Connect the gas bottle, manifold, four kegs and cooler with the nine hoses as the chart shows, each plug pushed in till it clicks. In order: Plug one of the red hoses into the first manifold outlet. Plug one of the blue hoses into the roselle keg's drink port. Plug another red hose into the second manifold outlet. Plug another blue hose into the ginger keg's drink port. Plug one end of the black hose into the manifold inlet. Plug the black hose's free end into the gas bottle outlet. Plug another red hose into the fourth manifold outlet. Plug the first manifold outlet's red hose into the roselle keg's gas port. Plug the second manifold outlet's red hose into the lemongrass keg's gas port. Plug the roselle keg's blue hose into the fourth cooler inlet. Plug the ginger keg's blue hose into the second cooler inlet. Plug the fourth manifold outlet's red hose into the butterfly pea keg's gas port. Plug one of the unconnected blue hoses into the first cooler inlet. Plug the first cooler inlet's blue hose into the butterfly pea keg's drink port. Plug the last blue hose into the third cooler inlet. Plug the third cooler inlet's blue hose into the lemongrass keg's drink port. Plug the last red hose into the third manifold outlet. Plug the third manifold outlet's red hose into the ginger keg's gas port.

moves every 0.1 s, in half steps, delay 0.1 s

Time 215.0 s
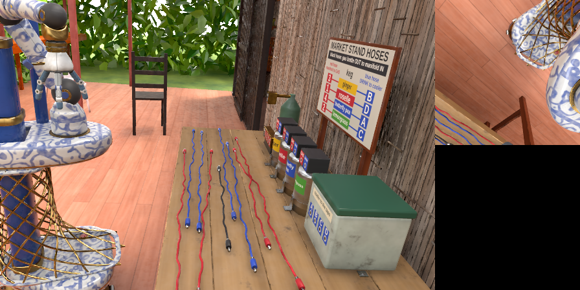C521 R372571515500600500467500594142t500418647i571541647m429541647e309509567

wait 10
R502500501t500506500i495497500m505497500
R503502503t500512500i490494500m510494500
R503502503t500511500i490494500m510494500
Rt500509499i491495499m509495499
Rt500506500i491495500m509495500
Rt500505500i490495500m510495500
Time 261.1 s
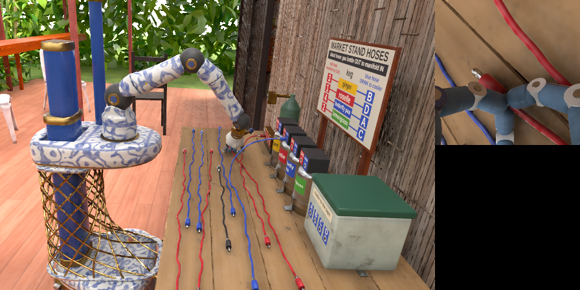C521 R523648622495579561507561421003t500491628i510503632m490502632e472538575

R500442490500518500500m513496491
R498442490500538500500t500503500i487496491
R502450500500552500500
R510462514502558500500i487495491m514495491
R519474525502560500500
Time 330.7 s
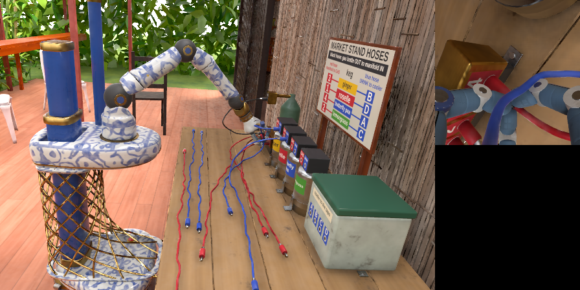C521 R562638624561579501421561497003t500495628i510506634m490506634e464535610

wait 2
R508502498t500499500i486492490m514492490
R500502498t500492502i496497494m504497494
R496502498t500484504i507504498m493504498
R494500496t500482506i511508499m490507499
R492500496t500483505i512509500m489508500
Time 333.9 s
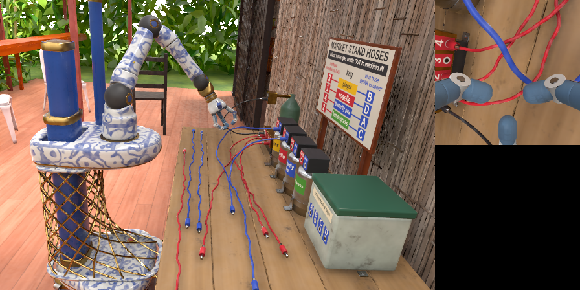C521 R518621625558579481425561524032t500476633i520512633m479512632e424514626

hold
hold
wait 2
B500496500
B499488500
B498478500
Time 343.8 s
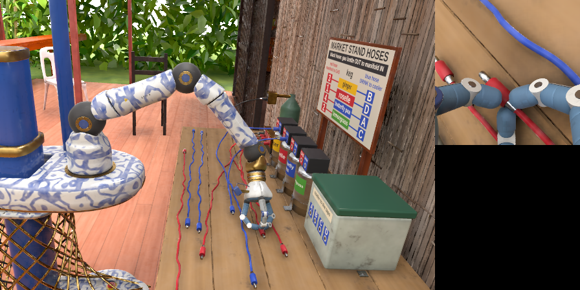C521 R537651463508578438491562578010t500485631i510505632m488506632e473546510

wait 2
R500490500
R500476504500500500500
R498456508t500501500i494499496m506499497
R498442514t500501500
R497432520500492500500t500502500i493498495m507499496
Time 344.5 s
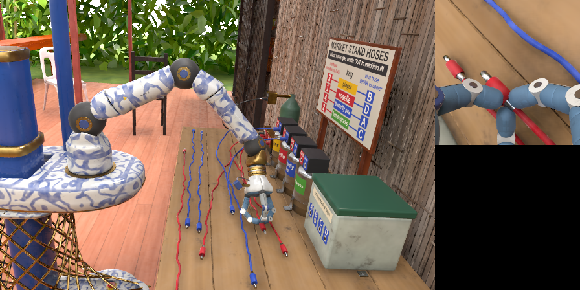C521 R536644464508578438491562578009t500487631i510504632m488505632e471543510

R497424530498482500500i492498494m508498495
R498424558498470500500t500502499i491497494m509498495
R501434588500464502500t500502499
R501438608500458502500i490497493m509498494
R504440614500454502500t500505497i490496493m511495493
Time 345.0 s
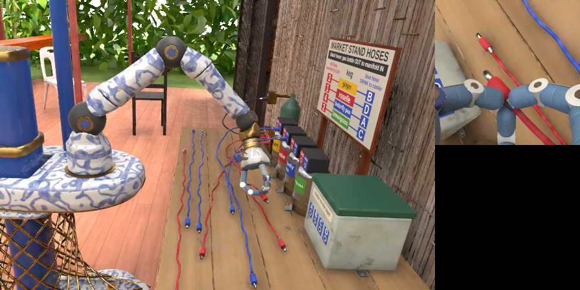C521 R537626480522578442473563573008t500488631i510504632m489505632e460528513

R502440616500450500500t500506497i489495492m512495492
R502442614500448500500i488495492m512494492
R501442612500446500500
R501442612500446502500t500504498i488495492m512495492
R502442614500446502500
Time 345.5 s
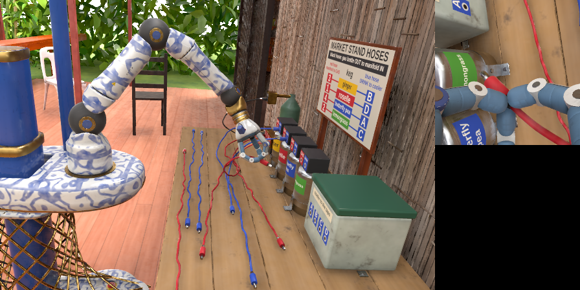C521 R538611510547578458442563552004t500491629i510503632m490504632e446516518

R504444614500448500500t500503499i487495491m512495491
R502452616502448500500
R500462620502450500500
R500478620500452500500e494500514
R506492618500456500500
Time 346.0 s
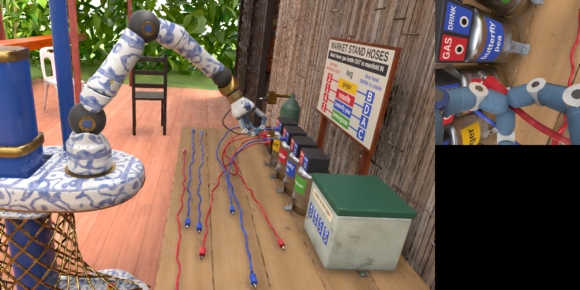C521 R539598542560578484424562519003t500492628i510503633m490504633e439511517

R521500603502462500500
R540508577502470500500
R549522544502480500500
R549532521502490500500
R540530505
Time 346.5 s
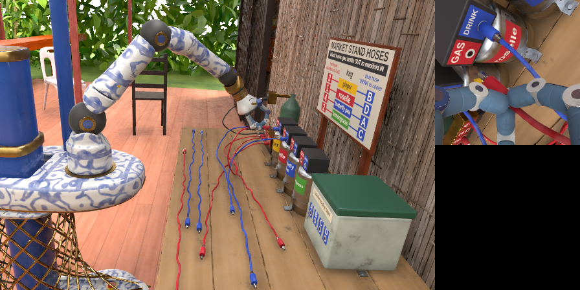C521 R549602564561579501421561497003t500492628i510503633m490504633e449519522

R530524499
R516512498
hold
R500500498
R500500500500498500500
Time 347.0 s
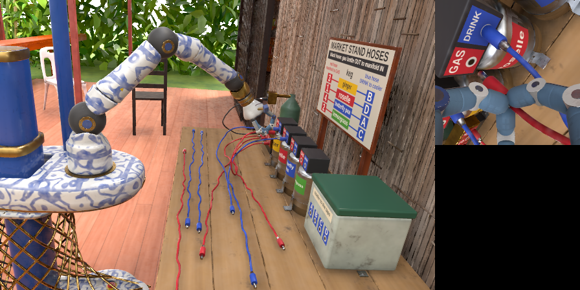C521 R553605564562579501421562498003t500492628i510503633m490504633e452522522

hold
R500500498500500500500
R502500498
R510502500
R520504501
R522504501
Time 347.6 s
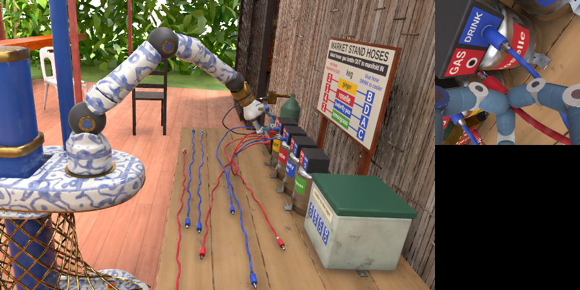C521 R554605564561579502421561497003t500492628i510503633m490504633e454524522

R520502501
R514504502
R512506504
R508506504
R506504504
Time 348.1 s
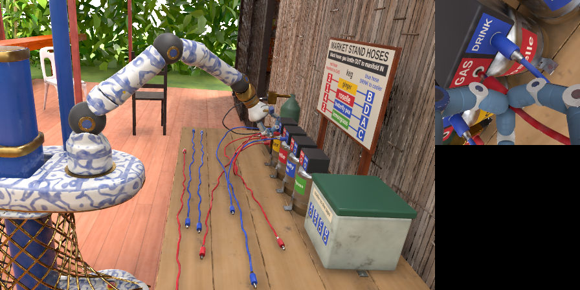C521 R558606565561579502421561497003t500492628i510503633m490504633e457526523

R506502504
R506504504
R504506504
R504508506
hold
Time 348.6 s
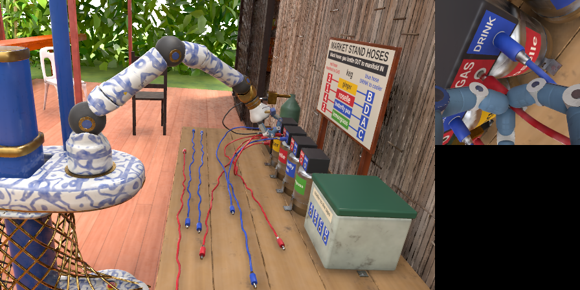C521 R560608566561579502421561497003t500492628i510503633m490504633e458528523

hold
hold
Rt500502501i489496492m511496493
Rt500500501i490497493m509496494
R506500502
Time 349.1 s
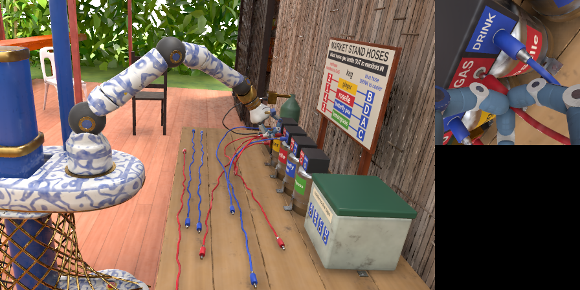C521 R560609566562579502421562497003t500493628i510503633m490504633e458529524

R510500502t500501500i489496492m511496492
R516500502t500502500i488495491m512495492
R518500499t500503500i487494491m513494491
R520502499
R520500497i487494490
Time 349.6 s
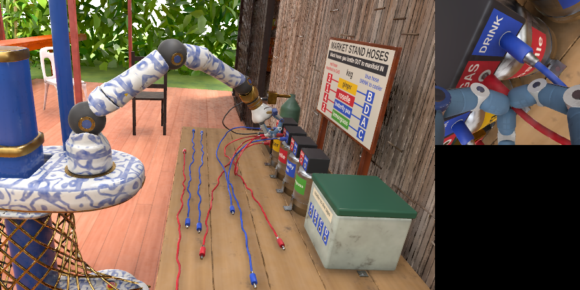C521 R562608567561579502421561497003t500494628i510504633m490505633e460531524

R522500497t500502500i486493490m513493490
R524500497
R522502497
R518502497
hold
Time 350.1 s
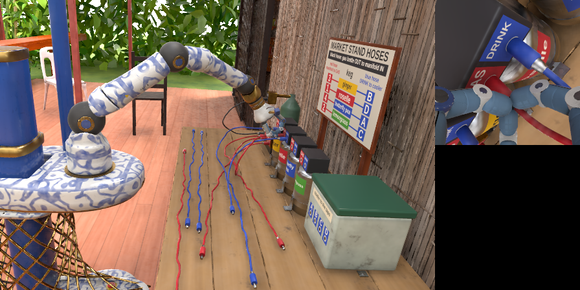C521 R564608567561579502421561497003t500496628i510506633m490507633e461533524

hold
R508502498t500499500i488492491m512492491
R498502498t500491503i497497495m503497495
R494502496t500483506i507503499m493503499
R494500496t500482505i511507500m489506500
R494500496t500484505i513508501m489507501
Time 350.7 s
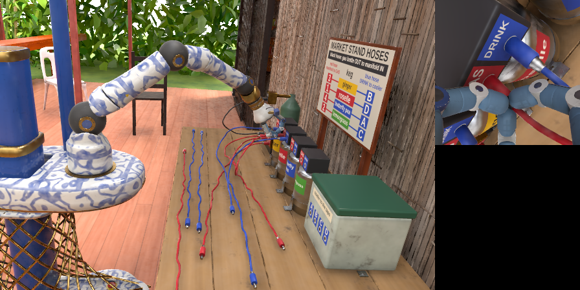C521 R563608567562579502421562497007t500489629i510505632m489506632e460531524

R494502498t500492502i511508501m493504501
R494500498i509506501m498502500
R492500498t500497500i508506501
R492494498i507505502
R490488496t500501499
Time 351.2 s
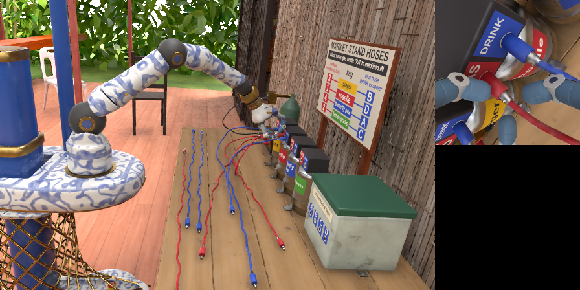C521 R562608567562579502421562497033t500474634i521512631m479512633e459530524

R488472496t500502499
R482456493i503502502
R469452475500506500500i499499501
R455456455500512500500t500501500i496497500
R442474432500520500500i495497499
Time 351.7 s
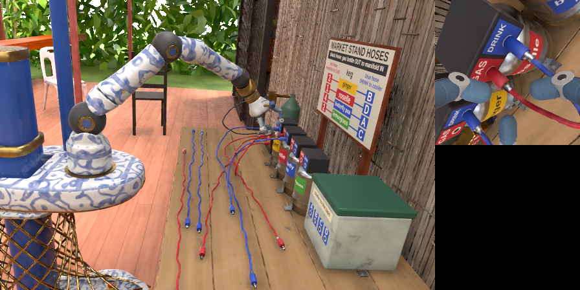C521 R556599563562578500422562499036t500475632i525515633m479512633e452521520

R435494412500530502500t500502500i497498499m502498500
R439512396500538502500t500501500i498498499m500499500
R448524386500544502500t500501499i497498498m503498498
R468536379500546502500t500501500i498499500m502499500e482490501
R488544376500550502500i498499499m503499499
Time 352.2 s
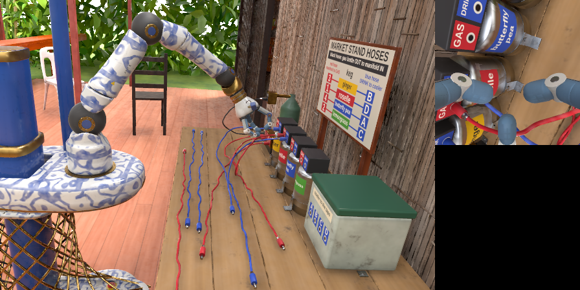C521 R541600536559578482425562524029t500477632i520512632m481511632e440511517

R500550378498552502500t500504498i494497497m506497497
R504552374498552502500t500499500i500500501m500500501
R506554376500552502500t500503499i496498499m503498499
R508552378500552500500t500500501i501501502m497502502
R508552376498552500500t500500501m498501501
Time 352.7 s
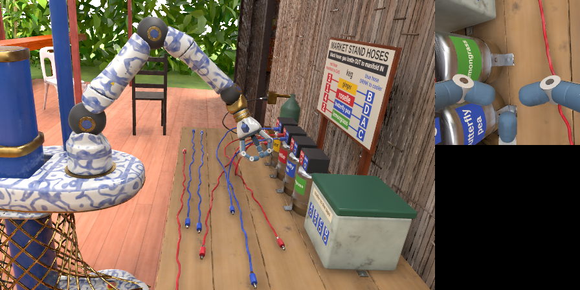C521 R540612506546579460441561553024t500479631i518510631m484509631e447516516

R508552376500550500500
R508552374500548500500
R510550378500544500500
R519550387500540500500
R525548401500534500500
